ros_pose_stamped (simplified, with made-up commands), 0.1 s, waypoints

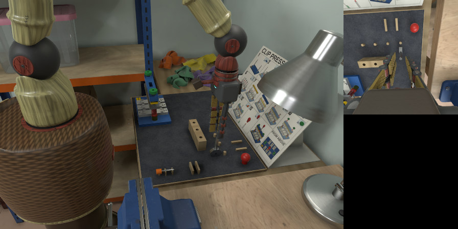R 551 -120 84, -1 0 -100, 3 -100 0, 27. Camera 309 -720 551, 13 83 -55, 99 -15 0
pose: {position: {x: 0.5507, y: -0.1200, z: 0.0837}, orientation: {x: -1.000, y: -0.015, z: 0.003, w: 0.001}}
gripper: {position: 0.0274}

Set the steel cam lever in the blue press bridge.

pose: {position: {x: 0.5527, y: -0.1197, z: 0.0380}, orientation: {x: -1.000, y: -0.015, z: 0.002, w: 0.001}}
